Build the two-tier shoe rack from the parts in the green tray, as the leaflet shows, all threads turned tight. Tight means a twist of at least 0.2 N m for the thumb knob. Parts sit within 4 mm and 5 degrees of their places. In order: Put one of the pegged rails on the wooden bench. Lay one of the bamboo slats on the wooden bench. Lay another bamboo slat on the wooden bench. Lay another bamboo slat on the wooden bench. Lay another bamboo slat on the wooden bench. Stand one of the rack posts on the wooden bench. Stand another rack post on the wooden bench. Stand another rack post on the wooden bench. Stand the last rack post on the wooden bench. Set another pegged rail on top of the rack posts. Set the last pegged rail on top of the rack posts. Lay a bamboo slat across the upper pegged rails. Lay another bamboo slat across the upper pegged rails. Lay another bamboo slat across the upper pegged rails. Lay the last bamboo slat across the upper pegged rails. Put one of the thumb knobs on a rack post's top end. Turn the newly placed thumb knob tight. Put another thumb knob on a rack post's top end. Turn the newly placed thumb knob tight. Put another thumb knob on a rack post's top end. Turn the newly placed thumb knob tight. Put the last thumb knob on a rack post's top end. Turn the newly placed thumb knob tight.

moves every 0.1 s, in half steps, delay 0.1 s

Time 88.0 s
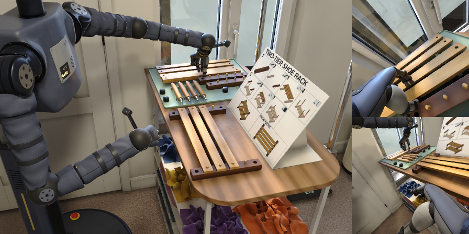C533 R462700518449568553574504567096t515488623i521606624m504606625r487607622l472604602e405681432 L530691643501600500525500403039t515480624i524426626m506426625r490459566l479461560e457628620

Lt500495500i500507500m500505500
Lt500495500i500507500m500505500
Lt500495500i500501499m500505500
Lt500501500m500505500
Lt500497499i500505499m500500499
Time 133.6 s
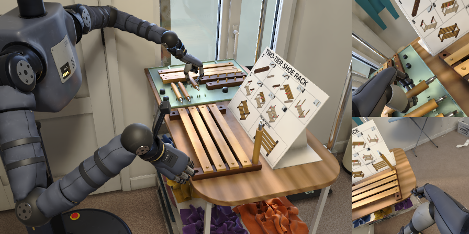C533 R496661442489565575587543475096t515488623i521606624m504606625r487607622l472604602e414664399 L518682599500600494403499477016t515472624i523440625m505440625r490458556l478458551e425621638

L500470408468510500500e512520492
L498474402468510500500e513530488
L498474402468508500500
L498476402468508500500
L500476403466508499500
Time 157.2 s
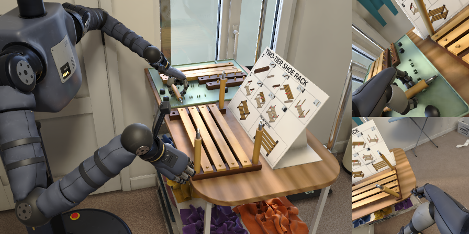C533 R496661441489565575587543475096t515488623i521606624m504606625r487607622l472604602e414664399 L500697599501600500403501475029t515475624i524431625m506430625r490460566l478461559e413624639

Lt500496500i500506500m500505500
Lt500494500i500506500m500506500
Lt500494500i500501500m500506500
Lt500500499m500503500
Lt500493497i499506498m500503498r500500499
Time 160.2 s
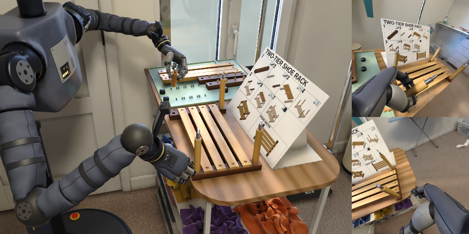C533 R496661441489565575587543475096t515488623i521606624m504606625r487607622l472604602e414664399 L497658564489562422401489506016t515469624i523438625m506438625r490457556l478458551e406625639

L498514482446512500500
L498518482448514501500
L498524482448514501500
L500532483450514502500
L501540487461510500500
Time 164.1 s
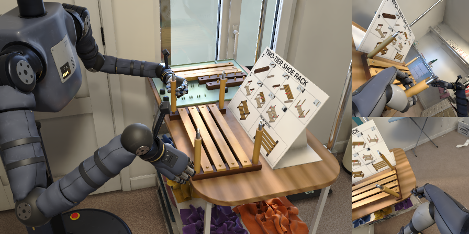C533 R496661441489565575587543475096t515488623i521606624m504606625r487607622l472604602e414664399 L496671557474498404404497526016t515469624i523438625m506438625r490457556l478458551e407664613

L500516500
L500516500e504500501
L500512500t500486496i499508498m500507497
Lt500495499i500503499m500502499
Lt500501500i500499500m500499500
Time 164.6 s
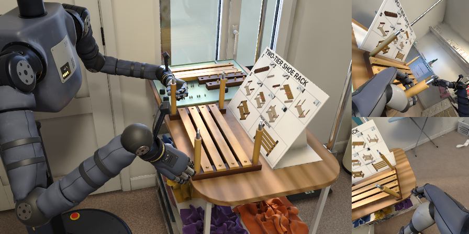C533 R497661441489565575587543475096t515488623i521606624m504606625r487607622l472604602e414664399 L496674557474498404404497526016t515470624i523438625m506438625r490457556l478458551e407664612

Lt500502500i500498500m500498500
L500500500t500503500i500496500m500497500
Lt500503500i500496500m500496500
Lt500506500i500492500m500493500r500502504l500502504
Lr500501504l500501503
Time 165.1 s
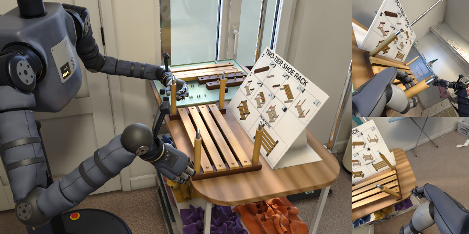C533 R496661441489565575587543475096t515488623i521606624m504606625r487607622l472604602e414664399 L496674557474498404404497526025t514474624i524434625m506433625r490457556l478458551e407664612

Lr500502507l501502506
Lt501502500r500500504l501500503
Lm500499500r500500503l500500503
Lr500500502l500500502
Lr500500502
hold
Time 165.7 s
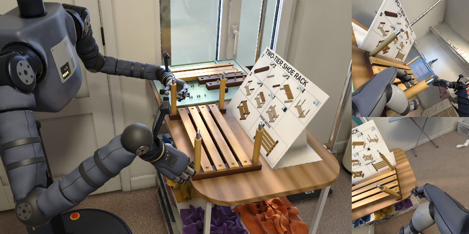C533 R496661441489565575587543475096t515488623i521606624m504606625r487607622l472604602e414664399 L496674557474498404404497526036t515479624i524428625m506428625r490459564l478460558e407664612

Lr500501501l501500501
L500500504r500501501
L505498519
L511494537r500500501l500501501
L514492551
L516492558
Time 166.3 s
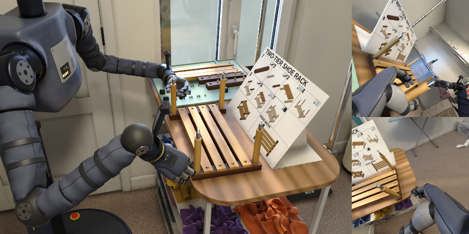C533 R496661441489565575587543475096t515488623i521606624m504606625r487607622l472604602e414664399 L498674562474498404404497526036t515479624i524428625m506428625r490460566l479461560e409663613

L513492555
L511494543
L506498524
L503498508
hold
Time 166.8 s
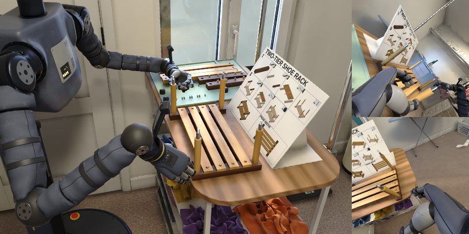C533 R496661442489565575587543475096t515488623i521606624m504606625r487607622l472604602e414664399 L501672573474498404404497526036t515479624i524428625m506428625r490460566l479461560e413661616

hold
hold
hold
L498502499
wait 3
L498500499
L496500499 B502500500
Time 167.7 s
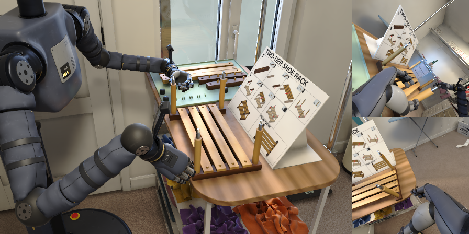C533 R496661441489565575587543475096t515488623i521606624m504606625r487607622l472604602e414664399 L501672573474498404404497526036t515479624i524428625m506428625r490460566l479461560e413661616

L494500500 B504500500
L491500501 B505500500
L487500501 B506500500
L481500503 B509500500
L480500503 B510500500
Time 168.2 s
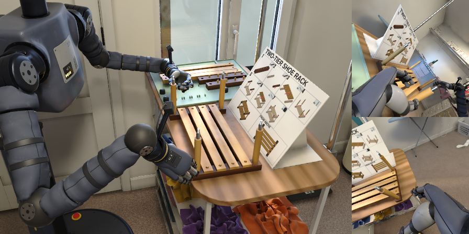C533 R499661441489565575587543475096t515488623i521606624m504606625r487607622l472604602e416664399 L500673573474498404404497526036t515479624i524428625m506428625r490460566l479461560e412661616

L478500502 B511500500
L475500503 B513500500
L473500504 B514500500
L471500503e475488509 B515500500
L469500503e472488511 B516500500
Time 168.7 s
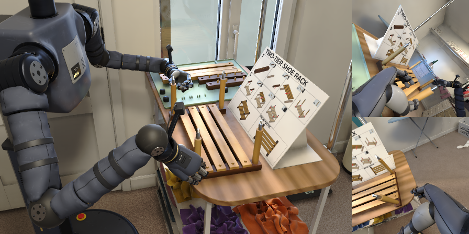C533 R506661441489565575587543475096t515488623i521606624m504606625r487607622l472604602e422664398 L500673573474498403404497526036t515479624i524428625m506428625r490460566l479461560e412660616

L469500503e472492506 B516500500
L469500503e471496502 B516500499
L466500504e470494501 B516500499
L466500504e470494499 B517500500
L466500504 B516500500
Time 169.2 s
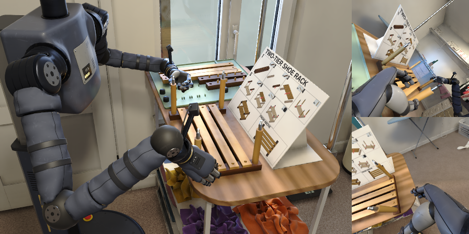C533 R514661439489565575587543475096t515488623i521606624m504606625r487607622l472604602e431664397 L500673573474498404404497526036t515479624i524428625m506428625r490460566l479461560e413657616

L469500503 B516500500
L471500503 B515500500
L471500503 B514500500
L473500502 B513500500
L475500503 B512500500
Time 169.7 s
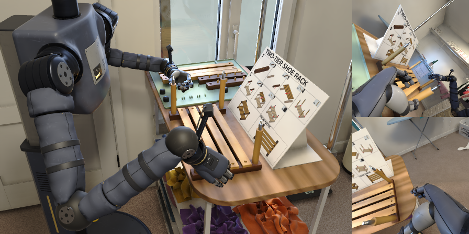C533 R522661438489565575587543475096t515488623i521606624m504606625r487607622l472604602e439664396 L500673573474498403404497526036t515479624i524428625m506428625r490460566l479461560e413656615

L480498503 B511500500
L482500502 B509500500
L484500502 B508500501
L487500501 B506500501
L491500501 B504500500
